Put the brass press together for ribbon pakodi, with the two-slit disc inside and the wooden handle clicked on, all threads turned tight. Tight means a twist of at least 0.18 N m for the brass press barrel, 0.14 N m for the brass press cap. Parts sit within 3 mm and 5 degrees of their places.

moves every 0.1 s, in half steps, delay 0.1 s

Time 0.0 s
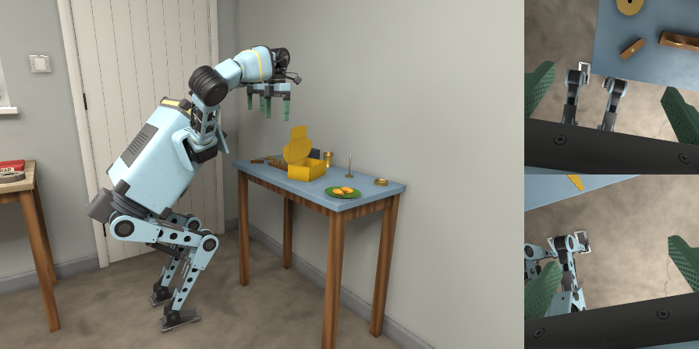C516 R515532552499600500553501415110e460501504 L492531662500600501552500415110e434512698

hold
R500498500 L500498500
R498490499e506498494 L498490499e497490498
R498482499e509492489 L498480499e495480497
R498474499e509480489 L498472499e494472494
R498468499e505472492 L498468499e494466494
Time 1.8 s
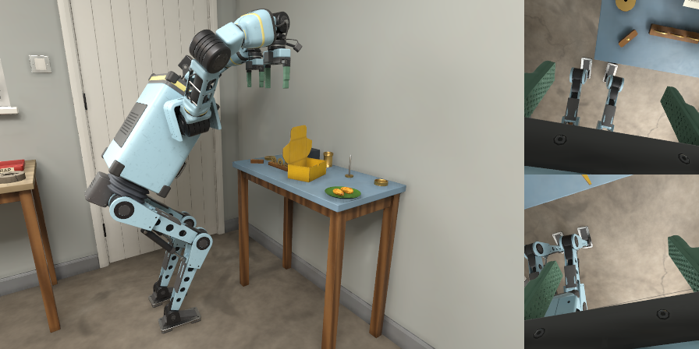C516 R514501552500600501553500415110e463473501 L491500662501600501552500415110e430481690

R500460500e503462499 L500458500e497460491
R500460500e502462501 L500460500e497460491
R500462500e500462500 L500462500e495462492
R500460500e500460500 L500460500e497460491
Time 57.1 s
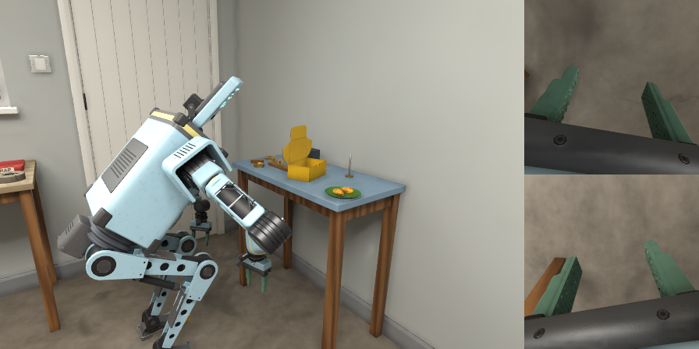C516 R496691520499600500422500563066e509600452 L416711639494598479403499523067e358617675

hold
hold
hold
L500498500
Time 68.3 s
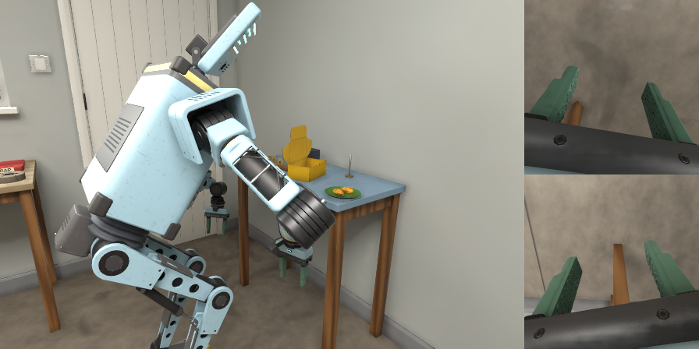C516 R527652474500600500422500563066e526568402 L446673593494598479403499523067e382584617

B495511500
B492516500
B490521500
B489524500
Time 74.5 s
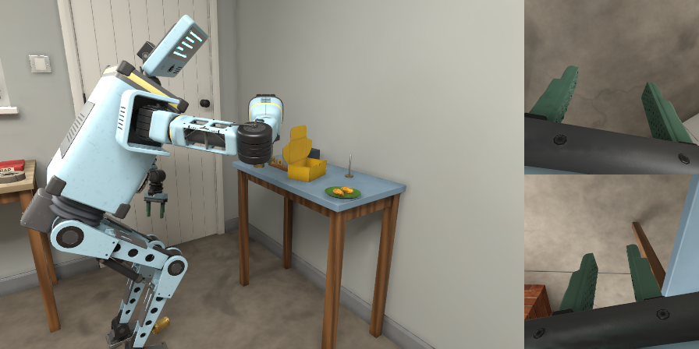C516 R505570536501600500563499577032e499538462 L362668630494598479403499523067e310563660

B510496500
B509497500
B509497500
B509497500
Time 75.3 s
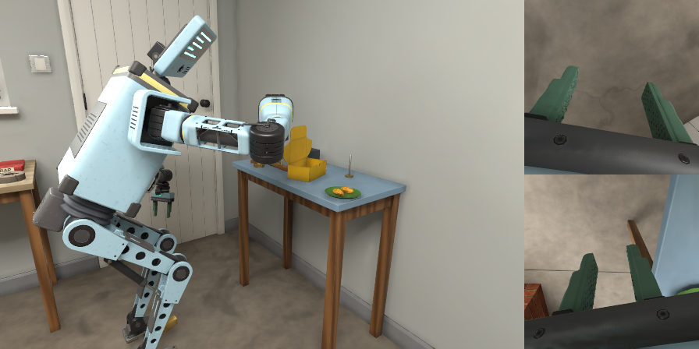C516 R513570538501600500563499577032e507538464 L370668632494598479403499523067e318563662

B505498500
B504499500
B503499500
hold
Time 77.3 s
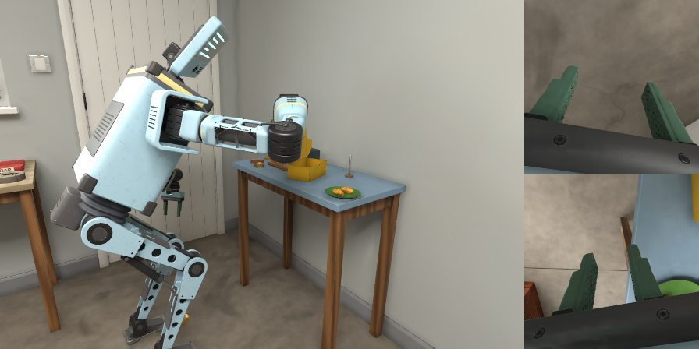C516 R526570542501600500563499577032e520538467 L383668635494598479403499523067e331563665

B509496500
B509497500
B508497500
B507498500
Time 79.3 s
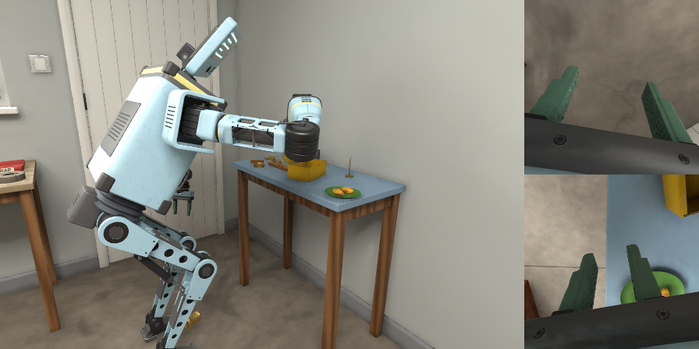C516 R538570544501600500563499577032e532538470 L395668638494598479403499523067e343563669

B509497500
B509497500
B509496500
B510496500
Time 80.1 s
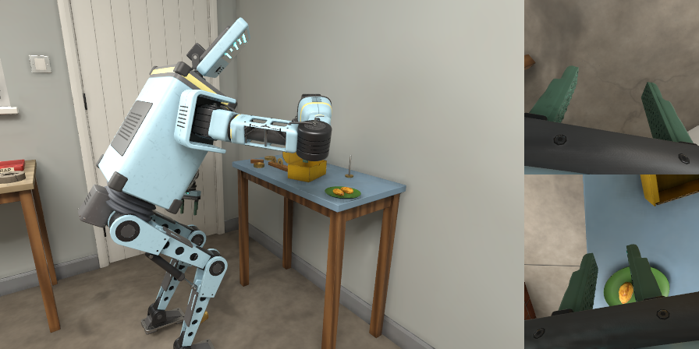C516 R547570547501600500563499577032e540538472 L403668641494598479403499523067e352563671

B508497500
B507497500
B506498500
B505498500
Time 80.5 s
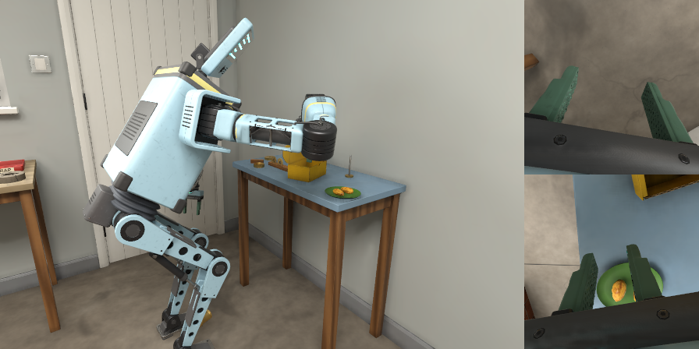C516 R550571547501600500563500577032e543538473 L406668641494598479403499523067e354563671

B505498500
B504499500
hold
hold
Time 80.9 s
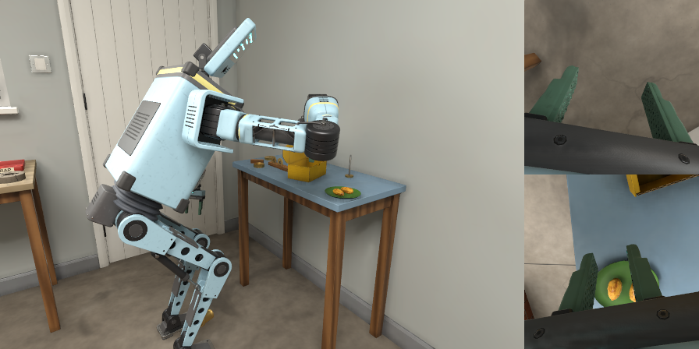C516 R552571548501600500563500577032e545538474 L408668642494598479403499523067e357563672

B501499500
B503499500
B505498500
B507498500
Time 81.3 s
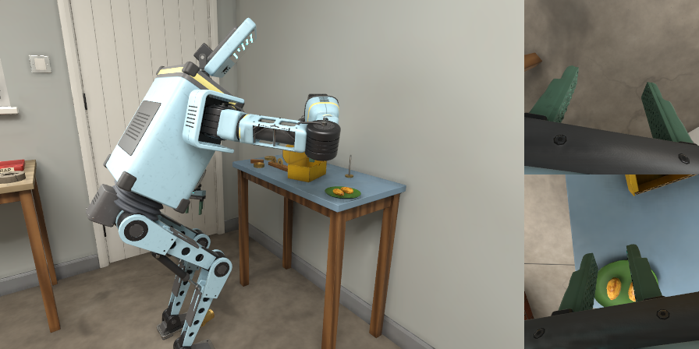C516 R553570548501600500563499577032e547538474 L410668642494598479403499523067e358563672

B508497500
B508497500
B508497500
B508497500
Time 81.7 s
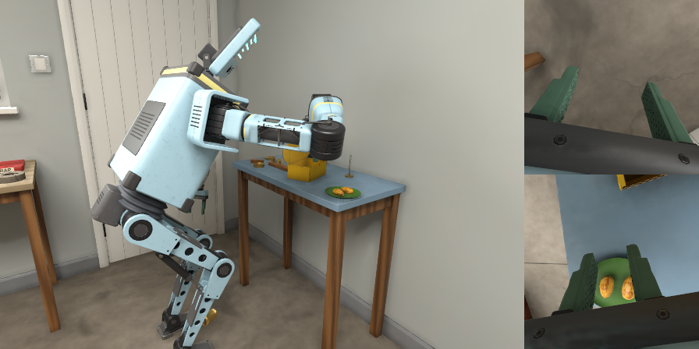C516 R556570549501600500563499577032e549538475 L413668643494598479403499523067e361563673

B507497500
B506498500
hold
hold
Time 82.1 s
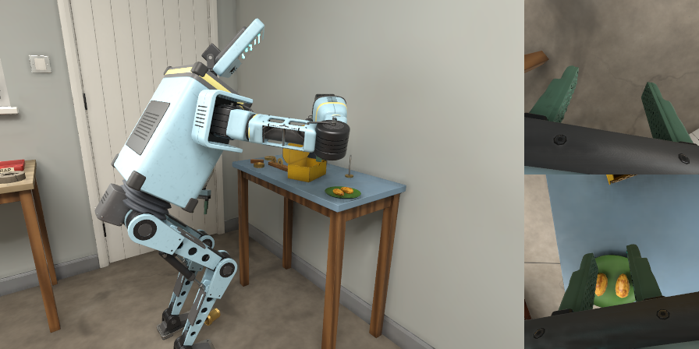C516 R559571550501600500563499577032e553538476 L416668644494598479403499523067e364563674

hold
hold
hold
R502498501
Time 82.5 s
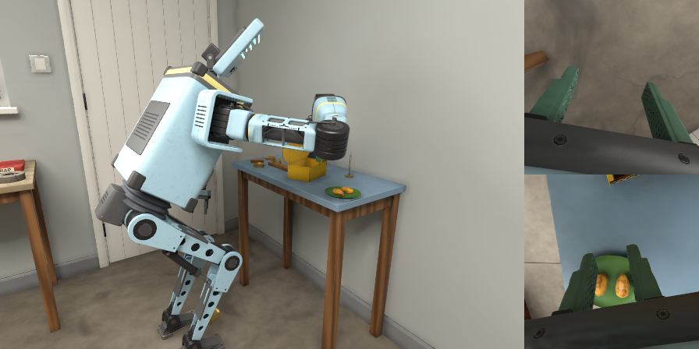C516 R559570550501600500563499577032e553538476 L416668644494598479403499523067e364563674

R506488506e504484505
R513478516e507472514
R534474539e514466538
R556476560e518472560
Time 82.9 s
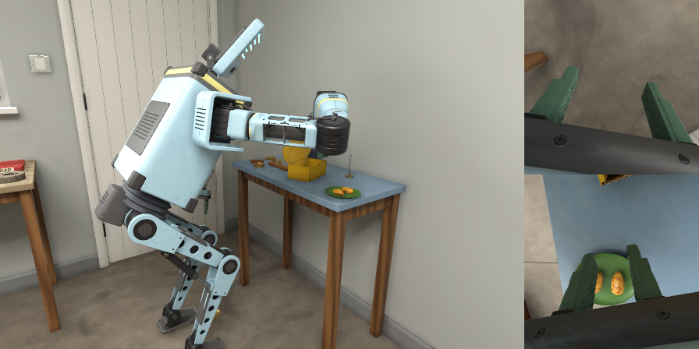C516 R563566554501600500563499577032e554533480 L416668644494598479403499523067e364563674

R571482577e519470581
R579488585500500500500e516470594
R584492588e510478602
R582500587e502488606
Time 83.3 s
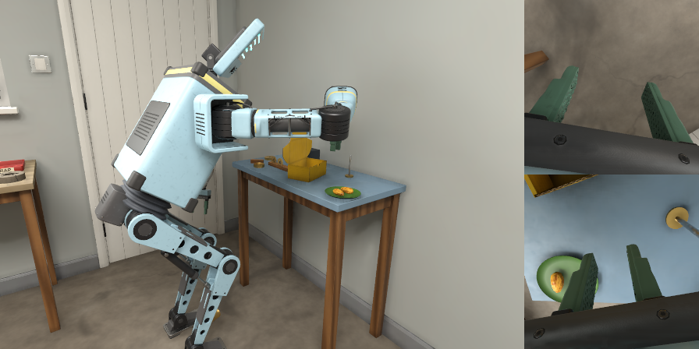C516 R578563569500600500564500577032e558528494 L416668644494598479403499523067e364563674

R575504582500500500500e495488611
R566508571e487492601
R547516549e486498572
R526518529e489502538
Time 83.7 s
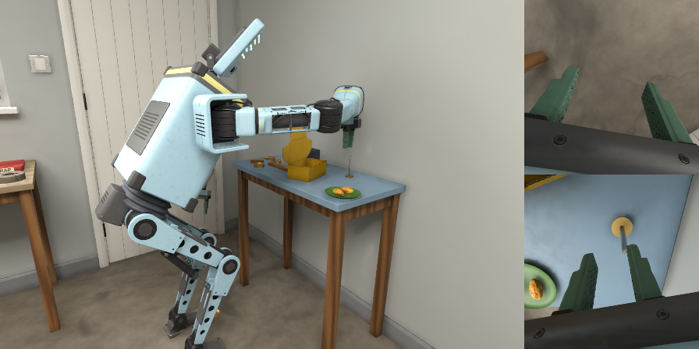C516 R594564586499600500564501577032e557525518 L416668644494598479403499523067e364563674

R512514510
hold
hold
hold
hold
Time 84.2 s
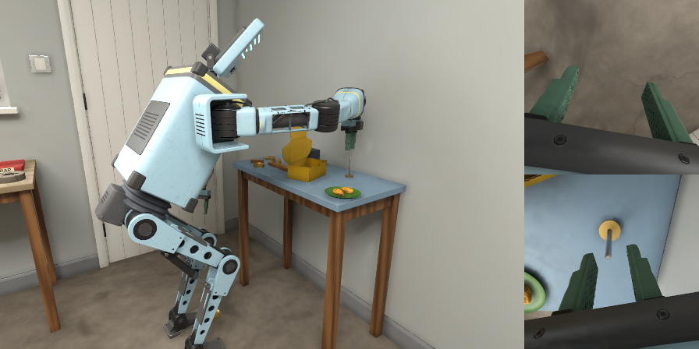C516 R596566588500600500564500577032e556525523 L416668644494598479403499523067e364563674

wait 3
R501506496
R503514492
R505526489
R504536486
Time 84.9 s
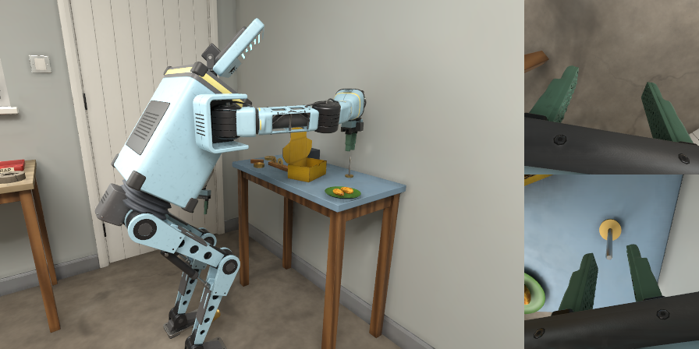C516 R596568587500600500564500577032e556526522 L416668644494598479403499523067e364563674

R502540489
R502538497
R500528500
R500516500
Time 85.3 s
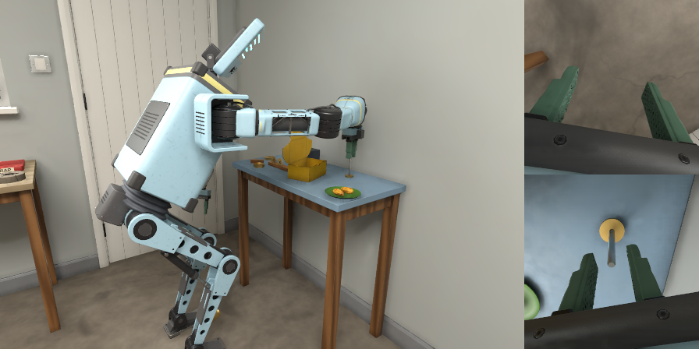C516 R597577585500600500564500577032e557532520 L416668644494598479403499523067e364563674

R500506500
hold
R500500500500500500468
hold
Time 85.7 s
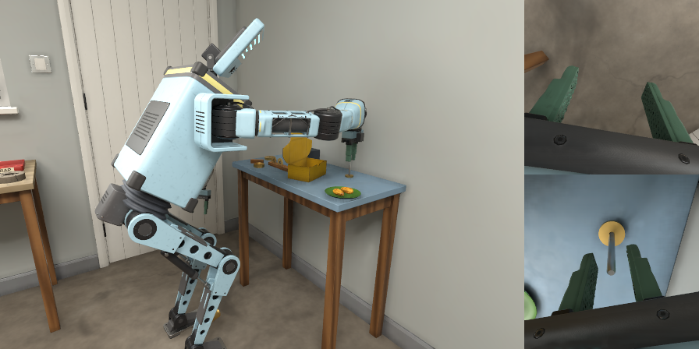C516 R597578585500600500564500577031e557532520 L416668644494598479403499523067e364563674

hold
hold
hold
hold
R498490499
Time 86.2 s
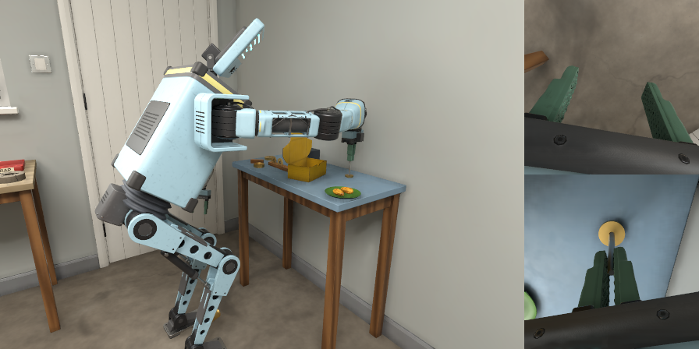C516 R597578585500600500564500577007e557532520 L416668644494598479403499523067e364563674

R498478499
R497460493
R493444486
R485438469e505472460
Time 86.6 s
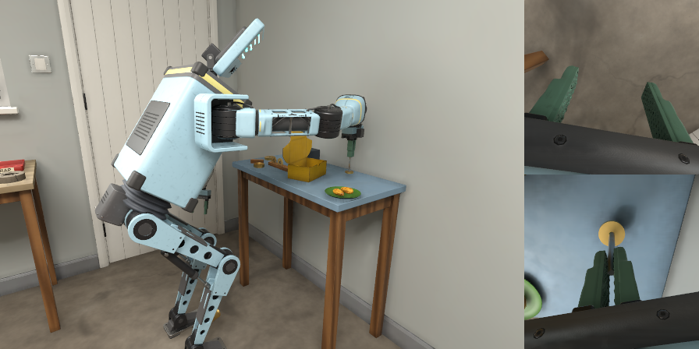C516 R596570584500600500564500577007e557529518 L416668644494598479403499523067e364563674

R477444454e508474448
R476456449e504486438
R476470449e504492446
R482482462e501496458
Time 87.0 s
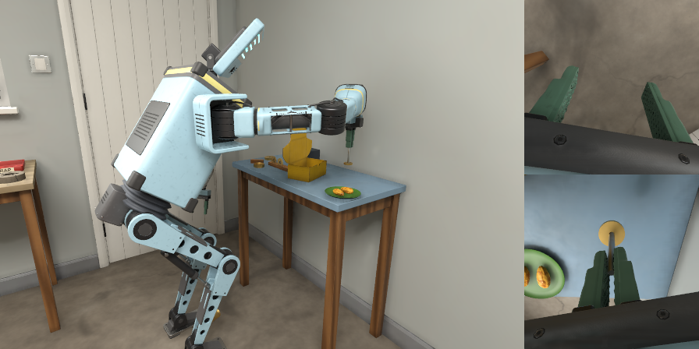C516 R591561574500600500564500577007e558525508 L416668644494598479403499523067e364563674

R488492478e501498477
R494498491
hold
hold
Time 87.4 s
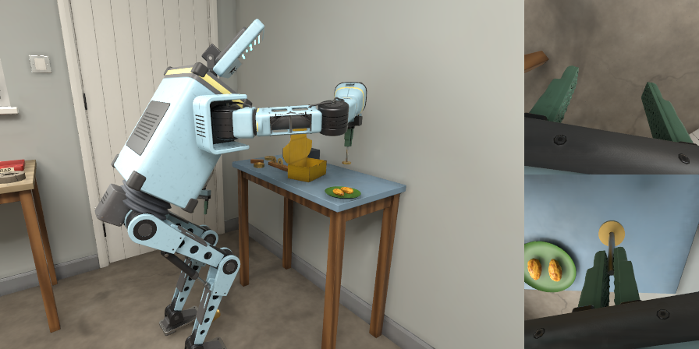C516 R589559570500600500564500577007e558525502 L416668644494598479403499523067e364563674

hold
B496500500
B484500500
B469500500
B456500500
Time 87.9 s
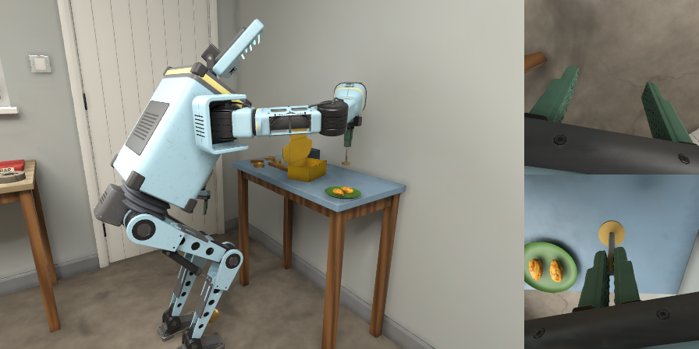C516 R586560568499600499564501577007e553525498 L412668642494598479403499523067e358563670

B448500500
B447500500
B453499500
B464499500
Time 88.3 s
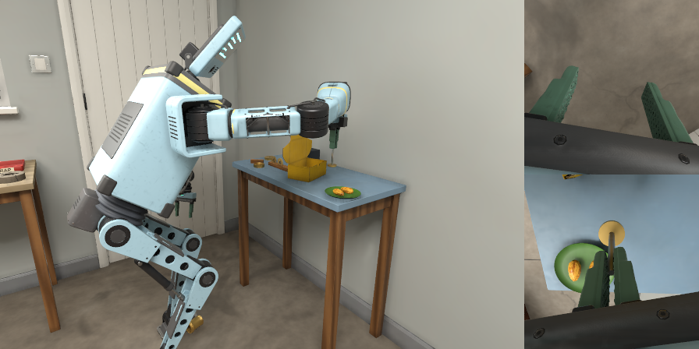C516 R566559555500600500564500577007e534525485 L393668629494598479403499523067e340563658

B479500500
hold
hold
hold
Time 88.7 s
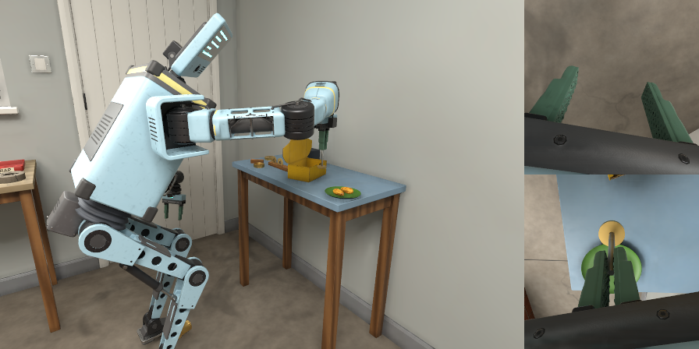C516 R560559550500600500564500577007e529525482 L386668624495598479403499523067e335563654

hold
hold
hold
hold
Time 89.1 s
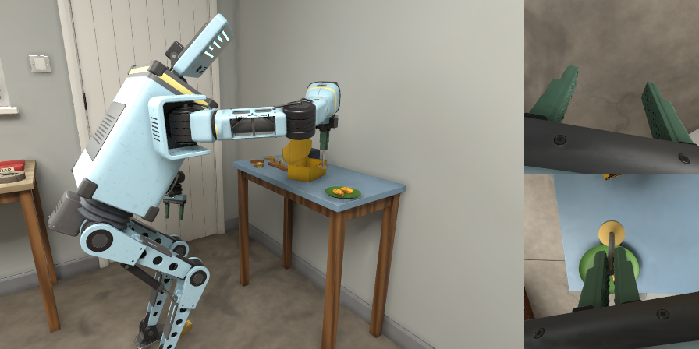C516 R561559551500600500564500577007e530525482 L387668624494598479403499523067e336563655

R489498491
R473496480
R450494463
R431496448500498500500e492488428
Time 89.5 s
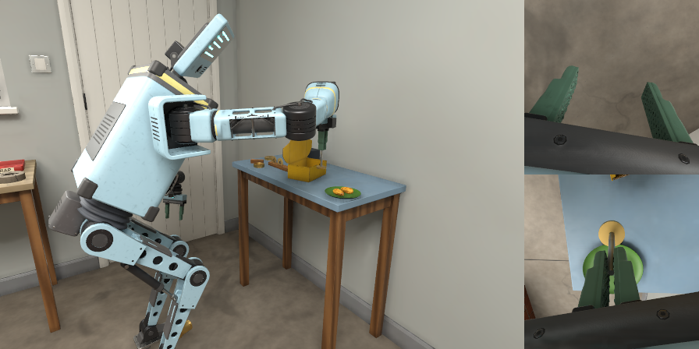C516 R556559548500600500564500577007e529526476 L387668624494598479403499523067e336563655

R414504437499490504500e487490417
R402514434499482509500e483502420
R400532437498476511500
R403546444497472512500
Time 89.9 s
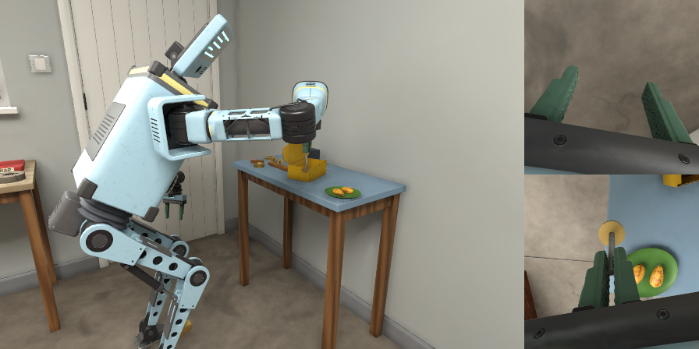C516 R537561534498600499556502583007e525526458 L387668624494598479403499523067e336563655

R409564453497470512500
R414578463500470512500
R424592474500470512500
R432600484500472512500
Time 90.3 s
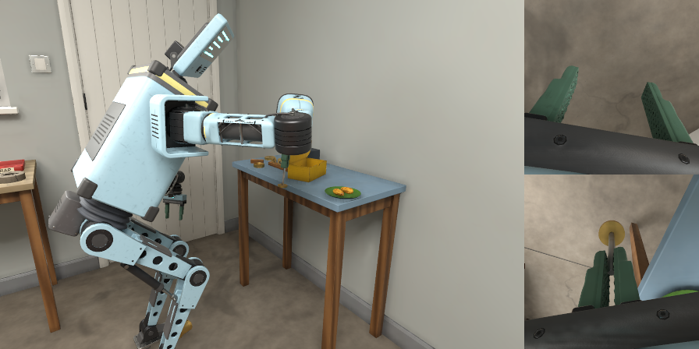C516 R517577525490599497536507593007e522533449 L387668624494598479403499523067e336563655

R439604494501474510500
R445608500501476510500
R451610506501478510500
R456612509502478508500e503546525
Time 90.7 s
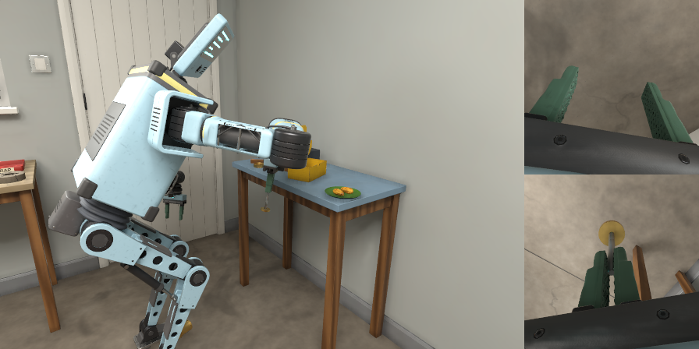C516 R504600524482598494516509598007e521544451 L387668624494598479403499523067e336563655

R460612514503480507500
R462610518503480507500
R465610520502482508500
R466612523502482508500
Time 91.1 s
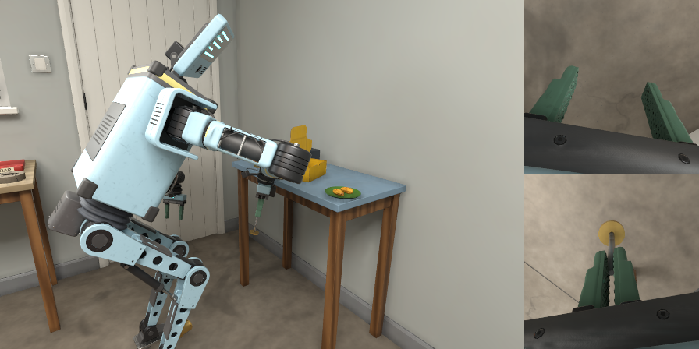C516 R495625528477597493500507600007e521556459 L387668624494598479403499523067e335563655

R466612526503482507500
R470612528503484507500e487556553
R471612529503486507500e482556557
R473610530504486505500e476560559
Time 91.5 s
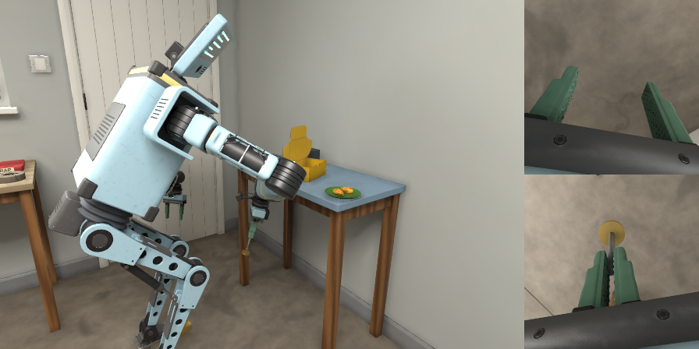C516 R488651534472596491487505599007e518569471 L387668624494598479403499523067e336563655

R470610531504484505500
R471608534503486507500
R475602531503488507500
R479588529502488504500
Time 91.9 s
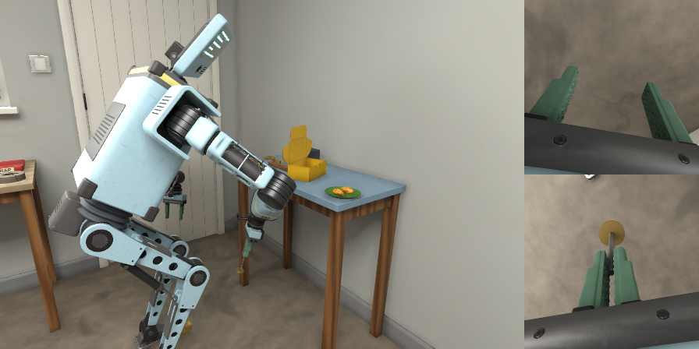C516 R482675542468594490476502597007e510583485 L387668624494598479403499523067e335563655

R484562521502492501500
R490536512502496501500
R497516505
hold
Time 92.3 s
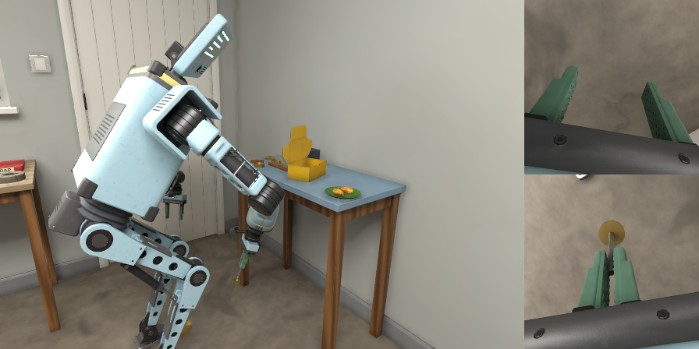C516 R479687546467594490470500595007e505589491 L387668624494598479403499523067e336563655

hold
hold
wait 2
R503498499
hold
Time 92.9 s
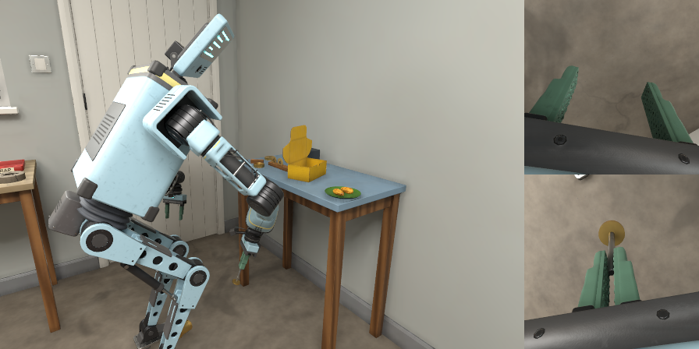C516 R479687546467594490470500596007e505589491 L387668624494598479403499523067e335563655

hold
hold
R497504501 L500504500
R497516498e489528491 L498516499e498516499
R498532496499500502500e483554482 L497532498e498532499
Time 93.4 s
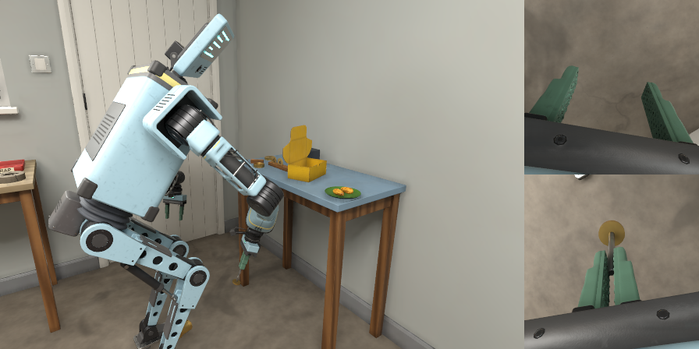C516 R479689546467594490470500596007e504591490 L387669624494598479403499523067e335565654

R498546496e480566482 L497544498499500502500e501544498
R498554499e479566489 L500552500e502550497
R498550499e484560492 L502550501e503546499
R500540500e493552493 L500540500e502538501
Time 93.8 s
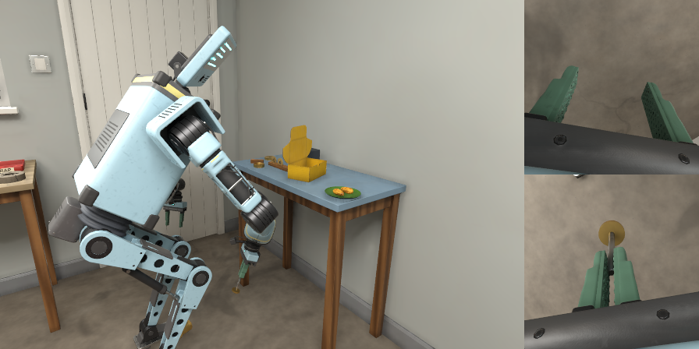C516 R478700546467594489471500596007e500605488 L387680624493597478403499523067e336575654

R502536501e495548492 L500536500e501536503
R500538500e494550494 L500540500e501538503
R500536500e495550492 L501538503e502536504
R502532501e497550491 L502532501e501532506
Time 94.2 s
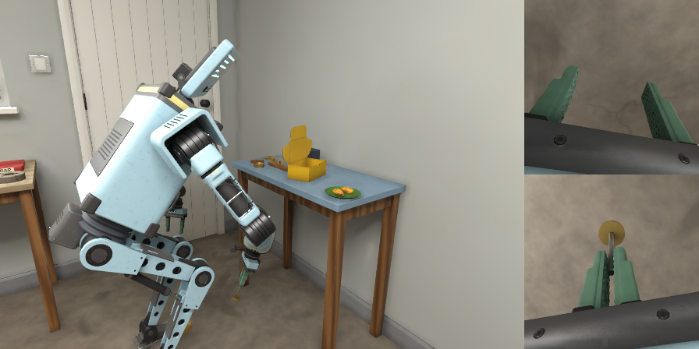C516 R479709546467594490471500596007e498616486 L387689624493597478403499523067e336583654

R503520502e499544487 L502520501501500498500e499522509
Re497526491 L503508502
hold
L500500500
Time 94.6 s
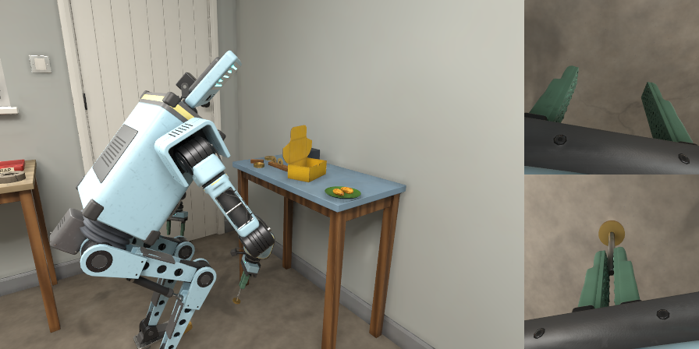C516 R479711546467594490471500596007e498622484 L387691624494598479403499523067e336586656

hold
hold
R492504502
R482508505499500502500
